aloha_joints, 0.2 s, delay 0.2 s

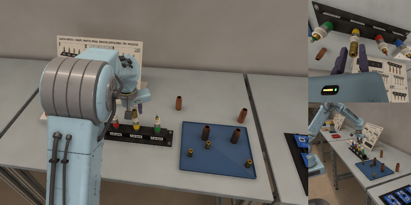R joints 11 30 9 97 -23 63 -38, 573 -40 145, -1 -1 -100, -37 93 0, 30. Torso joints 506. Base. Camera 48 -173 717, 71 6 -70, 6 -100 -3
[0.184, 0.522, 0.152, 1.696, -0.400, 1.103, -0.665, 0.42, 0.506, 0.000, 0.000, 0.000]

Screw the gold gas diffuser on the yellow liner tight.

[0.346, 0.520, 0.357, 1.733, -0.528, 1.091, -1.451, 0.42, 0.506, 0.000, 0.000, 0.000]
